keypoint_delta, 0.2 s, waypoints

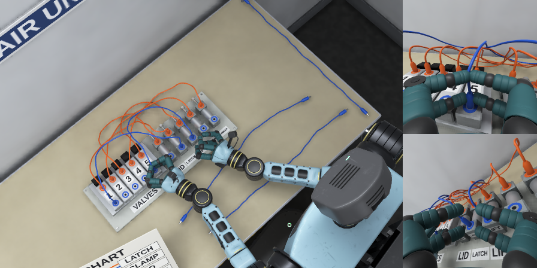R -88 1609 541, -86 7 51, 42 67 61, 13, tips 19 -15 109, 19 15 109, -19 14 109, -19 -15 109. L -247 1621 457, -81 7 58, 59 3 81, 0, tips 19 5 108, 19 -5 107, -19 -10 108, -19 11 108. Base. Camera 1703, -4 94 33, 100 4 0

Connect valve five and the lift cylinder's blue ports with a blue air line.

R499501501502503502498497497t500500500i500500500m500500500r500499500 L500500500500500500500500500t500488489i500517483m500518483r500482482 B500500500
